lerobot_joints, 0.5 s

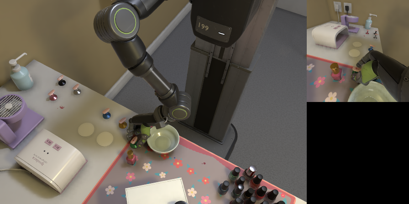R joints 91 10 37 107 58 82 41, 402 -100 32, 57 2 -82, -12 -99 -11, 17, tips 16 27 113, 18 72 113, 7 50 71, -12 46 63, -26 44 58. Torso joints 821. Camera 754 191 876, -50 -31 -81, -52 85 0
{"j1.pos": 91.2, "j2.pos": 10.3, "j3.pos": 37.4, "j4.pos": 106.5, "j5.pos": 58.3, "j6.pos": 82.4, "j7.pos": 41.4, "grip.pos": 21, "thumb_x.pos": 16.5, "thumb_y.pos": 27.2, "thumb_z.pos": 113.1, "index_x.pos": 18.1, "index_y.pos": 71.6, "index_z.pos": 113.2, "middle_x.pos": 6.6, "middle_y.pos": 49.6, "middle_z.pos": 70.7, "ring_x.pos": -11.9, "ring_y.pos": 46.3, "ring_z.pos": 63.1, "little_x.pos": -25.6, "little_y.pos": 44.0, "little_z.pos": 57.9, "t1.pos": 820.5}

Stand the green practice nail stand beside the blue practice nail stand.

{"j1.pos": 91.3, "j2.pos": 10.3, "j3.pos": 37.4, "j4.pos": 106.6, "j5.pos": 58.3, "j6.pos": 82.4, "j7.pos": 41.4, "grip.pos": 3, "thumb_x.pos": 16.2, "thumb_y.pos": 38.9, "thumb_z.pos": 113.1, "index_x.pos": 19.1, "index_y.pos": 63.4, "index_z.pos": 112.2, "middle_x.pos": 6.6, "middle_y.pos": 49.7, "middle_z.pos": 70.1, "ring_x.pos": -11.9, "ring_y.pos": 46.3, "ring_z.pos": 63.2, "little_x.pos": -25.8, "little_y.pos": 44.0, "little_z.pos": 57.3, "t1.pos": 820.5}
